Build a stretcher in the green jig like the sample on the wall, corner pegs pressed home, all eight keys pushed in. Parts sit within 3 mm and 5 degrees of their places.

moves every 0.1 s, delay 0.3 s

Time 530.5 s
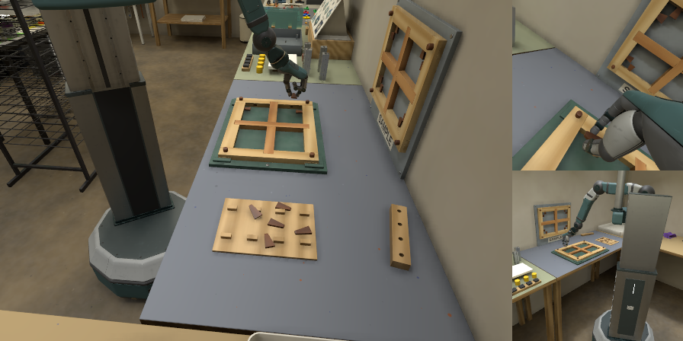C538 R536620519501598518600501491003t516533625i516559626m507544572e463492502

R499520501
R498526502501500500500
R499524503
R499520502
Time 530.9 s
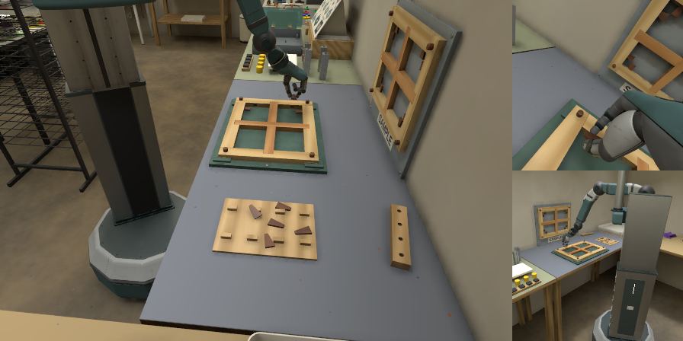C538 R535624520501598518600501492003t516533625i516559626m507544572e463496503

R499515501
R500509500
R500506500
hold
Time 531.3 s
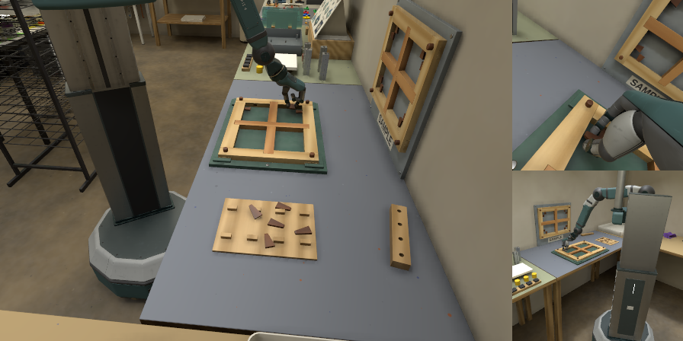C538 R535632521501598518600501491003t516533625i516559626m507544572e462504503

hold
hold
R500500501
R500500502
